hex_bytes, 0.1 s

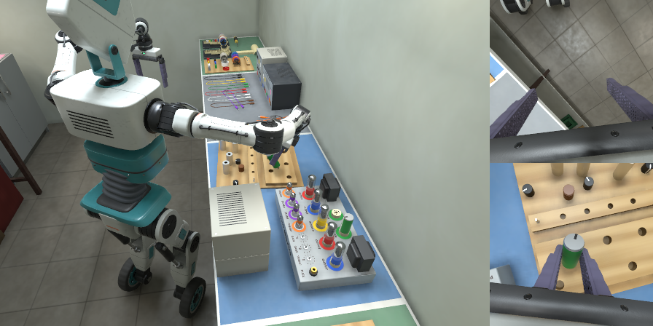R 116 823 1001, -32 94 12, 34 -1 94, 32. L -456 633 1377, 0 100 0, -93 0 37, 128. Base. Camera 916, -1 64 77, 100 1 0

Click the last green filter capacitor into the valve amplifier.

804800804802874801D47800800800800800800000800800800
